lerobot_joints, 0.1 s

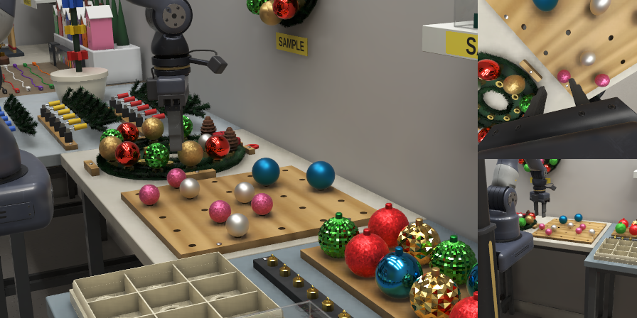R joints 4 27 110 0 42 19, 404 -24 84, 0 0 -100, -39 -92 -1, 47. Torso joints 474. Base. Camera -32 -1342 423, 37 89 -26, 92 -40 -4
{"j1.pos": 4.2, "j2.pos": 26.9, "j3.pos": 110.5, "j4.pos": 0.4, "j5.pos": 42.5, "j6.pos": 18.6, "grip.pos": 42, "t1.pos": 473.6, "forward.pos": 0.0, "left.pos": 0.0, "turn_left.pos": 0.0}

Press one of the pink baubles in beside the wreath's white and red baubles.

{"j1.pos": 6.3, "j2.pos": 26.9, "j3.pos": 112.0, "j4.pos": 0.0, "j5.pos": 41.1, "j6.pos": 16.9, "grip.pos": 42, "t1.pos": 473.7, "forward.pos": -0.2, "left.pos": 0.0, "turn_left.pos": 0.0}
